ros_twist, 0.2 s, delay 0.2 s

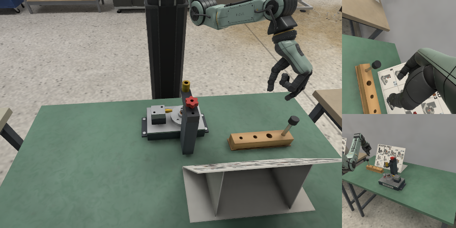R 726 271 255, 14 -21 -97, 82 58 -1, 25, tips 19 25 149, 19 87 150, 8 52 89, -13 48 80. Base. Camera 1158 -185 677, -67 12 -73, 16 99 2

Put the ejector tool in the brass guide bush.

twist: {linear: {x: 0.034, y: 0.103, z: -0.075}, angular: {x: -0.22, y: -0.25, z: 0.62}}
gripper: {position: 0.027}
thumb: {thumb_x: 0.000, thumb_y: 0.000, thumb_z: 0.000}
index: {index_x: 0.000, index_y: 0.000, index_z: 0.000}
middle: {middle_x: 0.000, middle_y: 0.000, middle_z: 0.000}
ring: {ring_x: 0.000, ring_y: 0.000, ring_z: 0.000}
cmd_vel: {linear: {x: 0.000, y: 0.000}, angular: {z: 0.00}}
